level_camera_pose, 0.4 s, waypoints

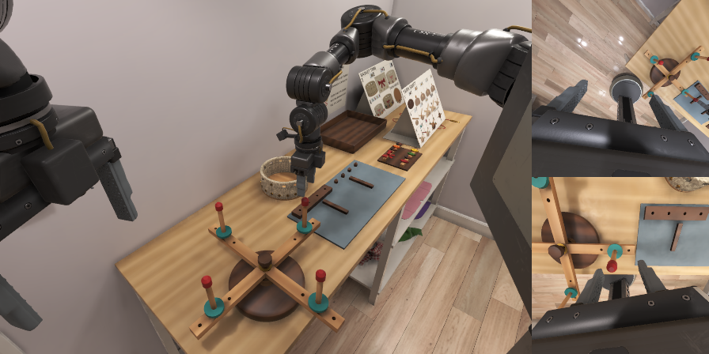R 88 499 656, 0 100 0, 48 0 87, 60. L -179 201 176, 0 100 0, 28 0 96, 110. Camera 1552, -3 58 82, 100 5 0
R522625414500600500548500587060 L455550294500600500528500596110

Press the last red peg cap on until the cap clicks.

R527618437500600500559500581060
